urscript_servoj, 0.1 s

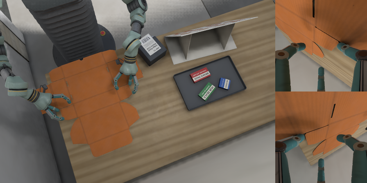R joints 37 30 -28 87 81 -81 -10, 628 -187 849, 47 48 -74, 38 65 66, 90, tips 0 -55 146, 45 26 147, -45 26 147. L joints 35 29 -33 94 62 -74 13, 637 168 851, 62 -36 -70, -51 50 -70, 89, tips 0 54 146, 45 -26 146, -45 -26 146. Torso joints 382. Base. Camera 953 74 1956, -24 12 -96, 37 93 2
servoj([0.6448, 0.5251, -0.4858, 1.5126, 1.4060, -1.4110, -0.1791]) # right
rq_move(93) # right
set_thumb([0.000, -0.055, 0.146]) # right
set_index([0.045, 0.026, 0.147]) # right
set_middle([-0.045, 0.026, 0.147]) # right
servoj([0.6075, 0.5046, -0.5687, 1.6422, 1.0736, -1.2960, 0.2239]) # left
rq_move(95) # left
set_thumb([0.000, 0.054, 0.146]) # left
set_index([0.045, -0.026, 0.146]) # left
set_middle([-0.045, -0.026, 0.146]) # left
set_torso([0.382])
set_base([0.000, 0.000, 0.0000])

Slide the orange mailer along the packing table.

servoj([0.6541, 0.5094, -0.4869, 1.4682, 1.4074, -1.4016, -0.2051]) # right
rq_move(83) # right
set_thumb([0.000, -0.063, 0.146]) # right
set_index([0.045, 0.027, 0.147]) # right
set_middle([-0.045, 0.027, 0.147]) # right
servoj([0.6168, 0.4920, -0.5716, 1.6009, 1.0773, -1.2802, 0.2001]) # left
rq_move(86) # left
set_thumb([0.000, 0.060, 0.146]) # left
set_middle([-0.046, -0.026, 0.147]) # left
set_base([-0.042, 0.002, -0.0015])
